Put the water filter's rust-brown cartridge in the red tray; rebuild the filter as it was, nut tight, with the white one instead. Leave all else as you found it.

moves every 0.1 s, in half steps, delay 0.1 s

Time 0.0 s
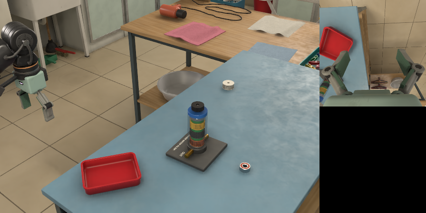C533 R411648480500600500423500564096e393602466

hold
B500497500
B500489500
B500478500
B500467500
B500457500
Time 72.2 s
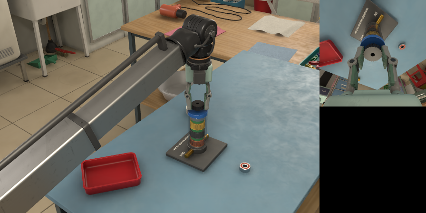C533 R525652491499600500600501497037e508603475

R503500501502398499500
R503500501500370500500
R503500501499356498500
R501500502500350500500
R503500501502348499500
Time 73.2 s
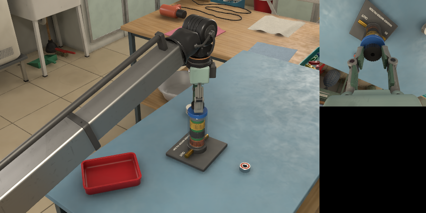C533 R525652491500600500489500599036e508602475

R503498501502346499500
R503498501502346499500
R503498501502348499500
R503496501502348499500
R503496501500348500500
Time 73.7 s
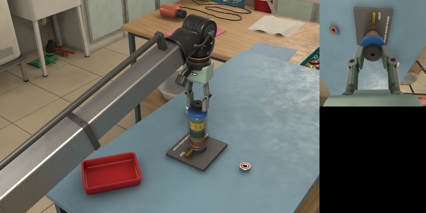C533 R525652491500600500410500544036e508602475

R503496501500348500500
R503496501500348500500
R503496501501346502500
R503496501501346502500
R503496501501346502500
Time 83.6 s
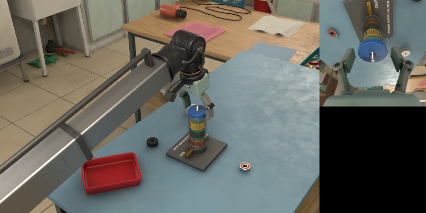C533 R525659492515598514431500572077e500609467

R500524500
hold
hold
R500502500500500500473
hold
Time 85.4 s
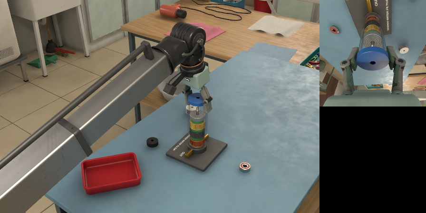C533 R525651492515598514431500572058e500604467

R500376500
R500376500
R500378500
R500390500
R502410496
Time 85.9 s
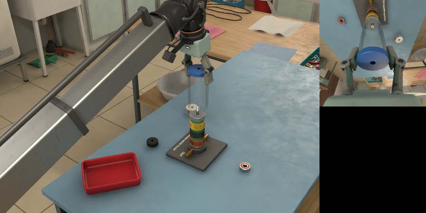C533 R526627492515598515431500572058e500583467

R513450483500502500500
R527492463500504500500
R545530442500508500500
R559554422500510500500
R569568409500512500500
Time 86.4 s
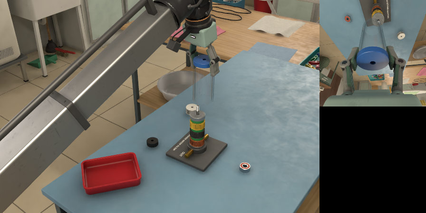C533 R530621486515598514432500574058e504575464

R576576400500512500500
R578578399500514500500
R578578399499514498500
R578580399499514498500
R574584401499512498500
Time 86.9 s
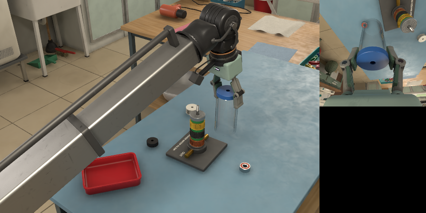C533 R544636467516598513439500579058e515588448

R565594413500512500500
R552608430500512500500
R534610455500512500500
R519604473
R508582486
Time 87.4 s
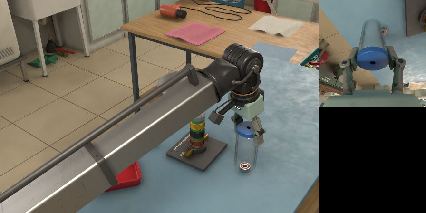C533 R555655453517598511445500584058e525605434

R504562495
R502538499
hold
hold
hold
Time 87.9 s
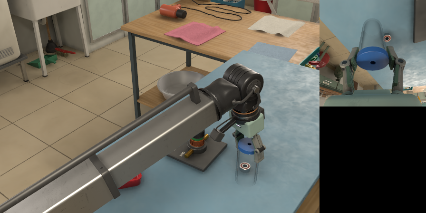C533 R556666452518598511447500585058e525616433

hold
R500506500
R499514498
R499522498
R499528498
R500526500
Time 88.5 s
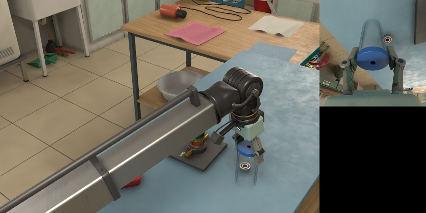C533 R556668452518598511447500585058e525618432

R500522500
R498514501
hold
hold
R500500500
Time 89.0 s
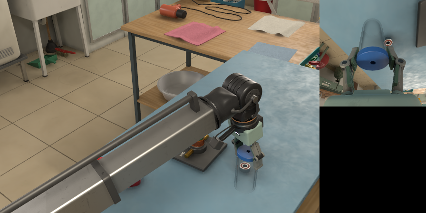C533 R556671452518598511447500584058e525621432

hold
hold
R500500500500500500518
hold
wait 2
R500496500
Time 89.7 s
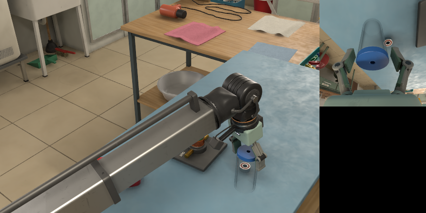C533 R556671452518598511447500585076e525621432

R500484500
R500462500
R500436500
R490420506501500497487
R473420518505498493500
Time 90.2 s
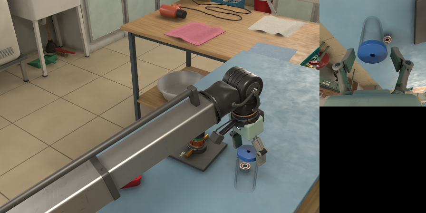C533 R556665452518598511447500585076e525617432

R450434536510494485500
R425454553516490479500
R405470567519486473500
R391486575522484471500
R387494580524484470500
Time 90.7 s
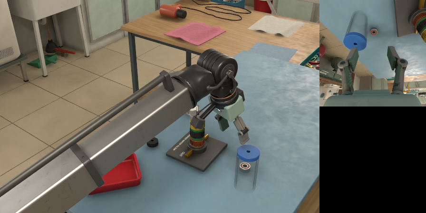C533 R544655460528594520442500582063e512608435

R384502579524484470500
R389512579524484470500
R392522577525484471500
R412532572523484475500
R443544566518488483500
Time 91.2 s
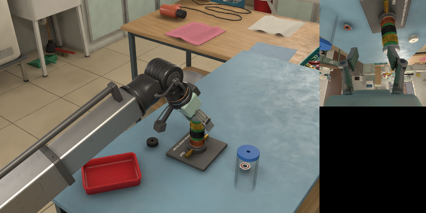C533 R523656476543582537434500575063e483615438

R474548555512492488500
R496544541
R505532525
hold
hold
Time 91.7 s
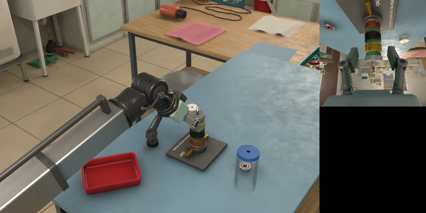C533 R518664485546577545431500572063e474626442

hold
hold
R505508504
R510516508
R517530518
R523540524
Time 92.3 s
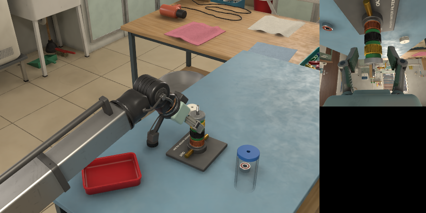C533 R519666486546577545430500572063e475627443

R527546526
R527544526
R521536520
R516528516
hold
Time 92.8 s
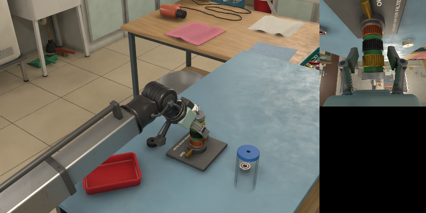C533 R524674490546577545430500572063e480634447

hold
R501502502
R500502500500500500473
hold
R500500500
hold
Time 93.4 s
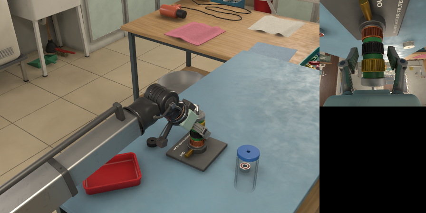C533 R525675491546577545430500572063e481636448

hold
hold
hold
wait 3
R500488500
R500472500
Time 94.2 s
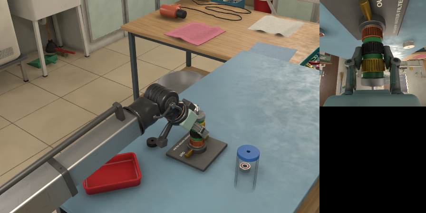C533 R525675491546577545430500572045e481636448

R500442500
R500416500
R500396500
R500384500
R500380500
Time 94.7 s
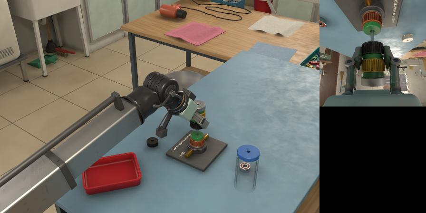C533 R525665491546577545430500572045e481626449

R500378500
R500386500
R499400498
R500438488
R499480475
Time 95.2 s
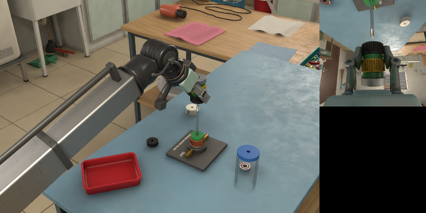C533 R525642491546577545430500572045e481607449

R498526453500502500500
R497558435
R496578421
R496586414500502500500
R494590411
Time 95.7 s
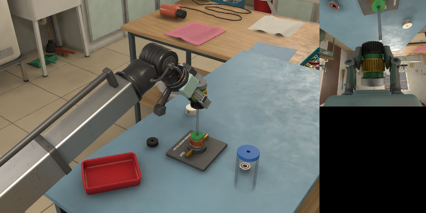C533 R524646482546577544431500572045e480610441

R495592408500502500500
R494592411500502500500
R496594410
R496594414500502500500
R495596420
